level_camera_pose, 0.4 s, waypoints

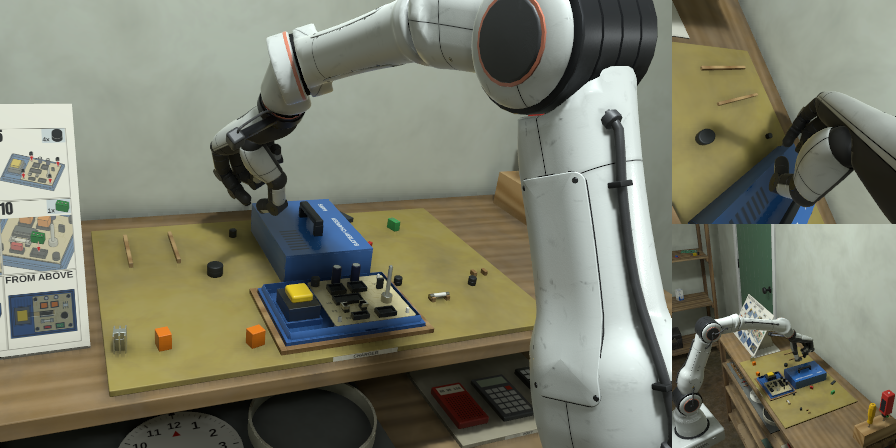R -87 409 956, 22 95 21, -74 2 67, 8, tips 24 46 155, 25 88 157, 9 62 105, -14 57 94, -30 56 85. Base. Camera 1310, 4 41 91, 100 -9 0
R478602489522595521426502567008t500500500i500500500m500500500r500500500l500500500 B500500500

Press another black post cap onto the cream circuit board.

R469610500524596518438500579009i500499500l500500499
